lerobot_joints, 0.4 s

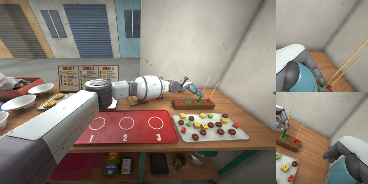R joints 34 87 20 108 82 -76 18, 633 -574 270, 0 0 -100, 100 0 0, 119, tips 21 -14 152, 30 130 154, 6 130 155. L joints 112 9 -94 69 102 -14 55, 861 -341 118, -23 -87 -43, -97 25 3, 0, tips 22 -44 154, 24 -72 155, 9 -54 84. Torso joints 379. Base. Head 10 34. Camera 241 15 507, 82 14 -56, 17 -98 0
{"right_j1.pos": 33.5, "right_j2.pos": 86.7, "right_j3.pos": 19.6, "right_j4.pos": 108.2, "right_j5.pos": 82.5, "right_j6.pos": -76.4, "right_j7.pos": 17.6, "right_grip.pos": 100, "right_thumb_x.pos": 21.3, "right_thumb_y.pos": -13.6, "right_thumb_z.pos": 151.9, "right_index_x.pos": 30.0, "right_index_y.pos": 129.6, "right_index_z.pos": 153.6, "right_middle_x.pos": 5.7, "right_middle_y.pos": 130.2, "right_middle_z.pos": 154.5, "left_j1.pos": 112.2, "left_j2.pos": 9.1, "left_j3.pos": -93.6, "left_j4.pos": 68.6, "left_j5.pos": 102.3, "left_j6.pos": -13.8, "left_j7.pos": 55.3, "left_grip.pos": 0, "left_thumb_x.pos": 21.8, "left_thumb_y.pos": -44.1, "left_thumb_z.pos": 153.9, "left_index_x.pos": 24.1, "left_index_y.pos": -72.0, "left_index_z.pos": 155.1, "left_middle_x.pos": 9.0, "left_middle_y.pos": -54.2, "left_middle_z.pos": 84.4, "t1.pos": 378.5, "forward.pos": 0.0, "left.pos": 0.0, "turn_left.pos": 0.0, "pan.pos": 9.9, "tilt.pos": 33.9}

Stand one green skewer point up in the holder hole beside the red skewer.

{"right_j1.pos": 33.5, "right_j2.pos": 86.7, "right_j3.pos": 19.6, "right_j4.pos": 108.2, "right_j5.pos": 82.5, "right_j6.pos": -76.5, "right_j7.pos": 17.6, "right_grip.pos": 100, "right_thumb_x.pos": 21.2, "right_thumb_y.pos": -13.5, "right_thumb_z.pos": 151.9, "right_index_x.pos": 30.0, "right_index_y.pos": 129.5, "right_index_z.pos": 153.6, "right_middle_x.pos": 5.7, "right_middle_y.pos": 130.2, "right_middle_z.pos": 154.5, "left_j1.pos": 111.2, "left_j2.pos": 9.0, "left_j3.pos": -93.6, "left_j4.pos": 68.3, "left_j5.pos": 101.4, "left_j6.pos": -13.0, "left_j7.pos": 54.5, "left_grip.pos": 0, "left_thumb_x.pos": 22.8, "left_thumb_y.pos": -49.3, "left_thumb_z.pos": 152.5, "left_index_x.pos": 24.4, "left_index_y.pos": -67.0, "left_index_z.pos": 153.6, "left_middle_x.pos": 9.0, "left_middle_y.pos": -54.4, "left_middle_z.pos": 83.8, "t1.pos": 378.5, "forward.pos": -0.2, "left.pos": 0.1, "turn_left.pos": 0.0, "pan.pos": 9.9, "tilt.pos": 33.9}
